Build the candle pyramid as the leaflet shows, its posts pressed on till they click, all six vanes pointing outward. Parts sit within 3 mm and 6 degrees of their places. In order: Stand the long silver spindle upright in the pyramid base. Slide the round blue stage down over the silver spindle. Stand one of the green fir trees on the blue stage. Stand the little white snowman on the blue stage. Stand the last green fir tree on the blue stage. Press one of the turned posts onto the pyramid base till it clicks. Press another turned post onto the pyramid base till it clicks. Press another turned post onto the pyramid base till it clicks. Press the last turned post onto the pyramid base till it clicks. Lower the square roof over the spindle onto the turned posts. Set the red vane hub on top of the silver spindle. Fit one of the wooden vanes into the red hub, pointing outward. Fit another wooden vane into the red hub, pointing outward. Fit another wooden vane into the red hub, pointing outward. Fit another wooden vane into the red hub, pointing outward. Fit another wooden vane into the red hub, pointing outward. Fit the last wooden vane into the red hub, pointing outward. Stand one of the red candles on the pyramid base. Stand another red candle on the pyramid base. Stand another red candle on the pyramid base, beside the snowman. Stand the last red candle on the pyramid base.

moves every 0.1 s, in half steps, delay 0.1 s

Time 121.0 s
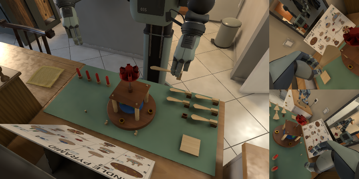C548 R437586398500600500524500403031t513518605i520561605m505561605r491534556e410533487 L527580348499600501539500592008t513471604i520451605m506452606r492465548e579509424

R486498513 L440408502
R500498504499500502500 L422424510500502500500
L404454519502502501500
L394480524501502503500
L391500530501504503500
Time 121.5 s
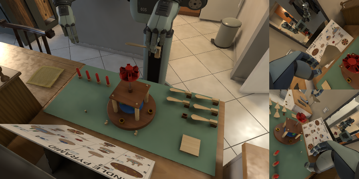C548 R435586399499600500524500403031t513518605i520561605m505561605r491534556e409534488 L504564351498600502540499592008t513471604i520451605m506452606r492464547e562507427

R502498501 L396514537
L417540544499502502500
L440564552499502502500
L468574551501502503500
L486572543501502503500
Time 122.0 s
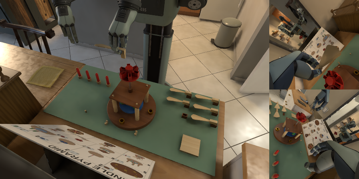C548 R435586399499600500524500403031t513518605i520561605m505561605r491534556e409534488 L483577363497600502542499591008t513471604i520451605m506452606r492464547e550510428

L497558526
L501538512
L503518504
hold
hold
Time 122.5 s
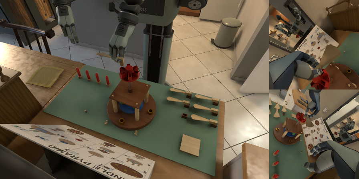C548 R435586399499600500524500403031t513518605i520561605m505561605r491534556e409534488 L482586367496600503543499591008t513471604i520451605m506452606r492464547e549511426

hold
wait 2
R504498500
R507498499 L506500501
hold
L504498500
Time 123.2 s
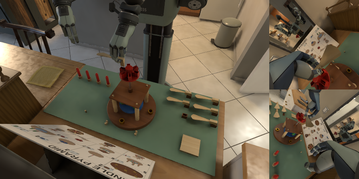C548 R435586399499600500524500403031t513518605i520561605m505561605r491534556e410534488 L482586366496600503543499591008t513471604i520451605m506452606r492464547e550511426

hold
hold
hold
L502500501498502499500
L503500499495504497500
L503498499495504497500
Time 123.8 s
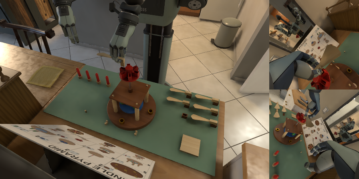C548 R435586399499600500524500403031t513518605i520561605m505561605r491534556e410534488 L482586366497600502543500590008t513471604i520451605m506452606r492464547e549511426

L503498499496504498500
L503500499496504498500
L502504501
L502506501
L504508502t500489496
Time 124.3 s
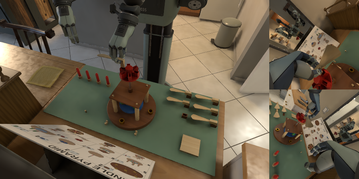C548 R435586399499600500524500403031t513518605i520561605m505561605r491534556e410534488 L482587366499600499546502589008t513471604i520451605m506452606r492464547e548511427

L504510502
L504510502
L504510502
L504510502
L502510501
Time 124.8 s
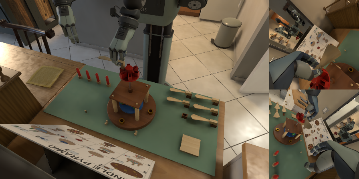C548 R435586399499600500524500403031t513518605i520561605m505561605r491534556e410534488 L482590366499600499546502589008t513471604i520451605m506452606r492464547e548512426

L502510501
L504508502
L504508502
L504508502
L504506502
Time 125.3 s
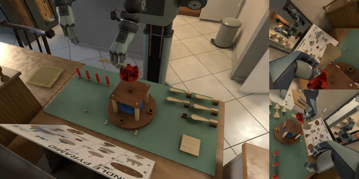C548 R435586399499600500524500403031t513518605i520561605m505561605r491534556e410534488 L482593366499600499546502589008t513471604i520451605m506452606r492464547e547513425

hold
hold
Lt500493498i500503499m500504498
Lt500499500i500501500m500501500
Lt500501500i500499500m500499500
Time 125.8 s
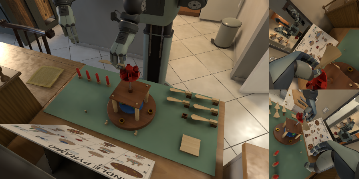C548 R435586399499600500524500403031t513518605i520561605m505561605r491534556e410534488 L482593366499600499546502589008t513472604i520451605m506451606r492464547e547513425

hold
Lt500501500i500499500m500499500
Li500498500m500499500
L502496501t500504500i500496500m500496500
L502492501
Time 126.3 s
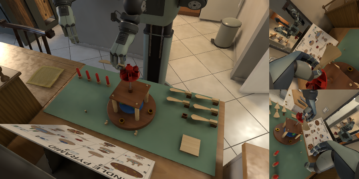C548 R435586399499600500524500403031t513518605i520561605m505561605r491534556e410534488 L482593366499600499546502589013t513474605i520448605m506449606r492464547e547513424

L504474502t500502500m500495500r500501502
L509458500m500498500r500501504
L542470489i500499500m500498500r500501504e534490496
L578496474500498500500t500501500i500499500r500501505e555494482
L599518465500496500500i500499500r500501504e562498477
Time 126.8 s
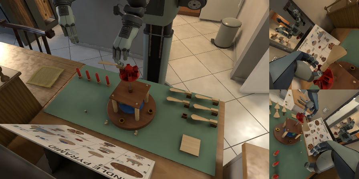C548 R435586399500600500524500403031t513518605i520561605m505561605r491534556e410534488 L490588363499600498546502589019t513477605i520445605m506445606r492466552e555510425

L604530463500496500500i500499500r500501504e563504475
L606540468500496500500r500500502
L601546477i500499500
L594558489501496498500
L589568500
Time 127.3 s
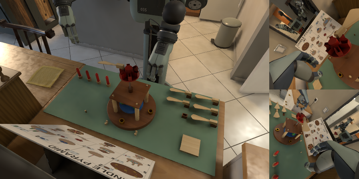C548 R435586399499600500524500403031t513518605i520561605m505561605r491534556e409534488 L517600355500600499542501591021t513477605i520444605m506444606r492466555e572513418

L581578510500496500500
L575586520
L571588525500498500500
L569586524501496498500m500499499
L569588524
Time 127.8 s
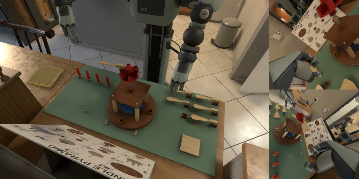C548 R436586399499600500524500403031t513518605i520561605m505561605r491534556e410534488 L538623359500600499539501592021t513477605i520444605m506444606r492466555e584521411

L568586525500498500500
L565578523500498500500
L553566520500498500500
L534552514e527544480
L514534508
